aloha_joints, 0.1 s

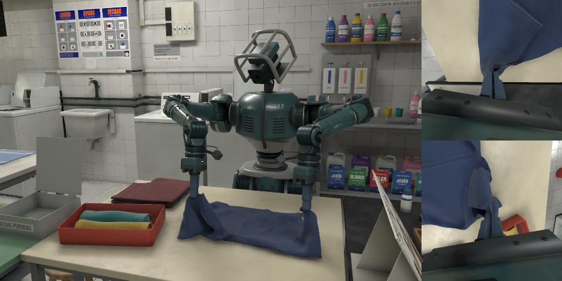R joints 104 20 -112 64 103 -73 -48, 617 -142 966, 17 0 -98, 98 -1 17, 3. L joints 105 29 -115 68 103 -72 -74, 614 218 962, 17 1 -99, -93 33 -16, 2. Torso joints 371. Base. Camera 1692 272 1397, -93 -31 -22, -31 95 -2
[1.841, 0.510, -2.004, 1.180, 1.800, -1.259, -1.296, 0.02, 1.813, 0.351, -1.951, 1.115, 1.794, -1.281, -0.842, 0.03, 0.371, 0.000, 0.000, 0.000]

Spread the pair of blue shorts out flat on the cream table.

[1.784, 0.458, -2.010, 1.099, 1.799, -1.222, -1.316, 0.00, 1.755, 0.301, -1.955, 1.016, 1.790, -1.254, -0.883, 0.02, 0.371, 0.000, 0.000, 0.000]
